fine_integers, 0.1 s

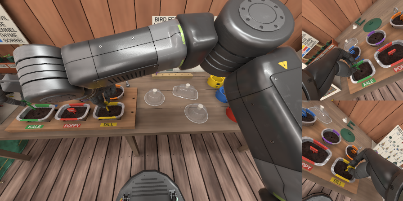R 411 159 101, 0 0 -100, 100 0 0, 1, tips 15 37 124, 24 51 126, 6 53 125, -10 43 56, -22 42 51. L 416 437 113, 0 0 -100, -100 1 0, 1, tips 15 -39 124, 24 -55 125, 6 -55 125, -10 -42 56, -22 -42 51. Base. Camera 173 0 396, 63 -4 -77, -4 -100 1
41138,15919,10091,22155,22244,-50,54,1493,3668,12388,2368,5095,12581,630,5349,12513,-991,4322,5597,-2198,4206,5063,41598,43735,11349,22137,-22285,94,64,1513,-3947,12425,2397,-5549,12510,640,-5473,12546,-997,-4204,5605,-2170,-4176,5068,0,0,0

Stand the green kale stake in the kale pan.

41215,15856,10082,22162,22277,4,12,1778,4867,11992,2302,4936,12461,558,4955,12278,-1001,4344,5593,-2165,4208,5054,41545,44150,10190,22146,-22290,57,0,1620,-5006,12081,2281,-5058,12324,593,-4916,12301,-1009,-4226,5584,-2119,-4134,5150,1,2,2
